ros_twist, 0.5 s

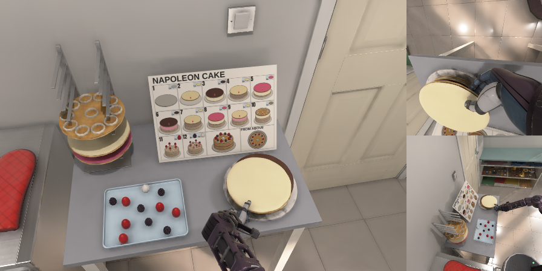R 598 -442 869, 86 -47 -18, -16 9 -98, 18, tips 12 24 104, 20 55 106, 5 55 105, -8 34 52, -18 33 49. Base. Camera 140 -344 1721, 65 4 -76, 5 -100 -1

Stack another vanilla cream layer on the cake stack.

twist: {linear: {x: -0.032, y: 0.024, z: 0.023}, angular: {x: -0.01, y: 0.01, z: 0.23}}
gripper: {position: 0.019}
thumb: {thumb_x: 0.000, thumb_y: 0.000, thumb_z: 0.000}
index: {index_x: 0.000, index_y: 0.000, index_z: 0.000}
middle: {middle_x: 0.000, middle_y: 0.000, middle_z: 0.000}
ring: {ring_x: 0.000, ring_y: -0.001, ring_z: 0.002}
little: {little_x: 0.000, little_y: -0.001, little_z: 0.003}
cmd_vel: {linear: {x: 0.000, y: 0.000}, angular: {z: 0.000}}
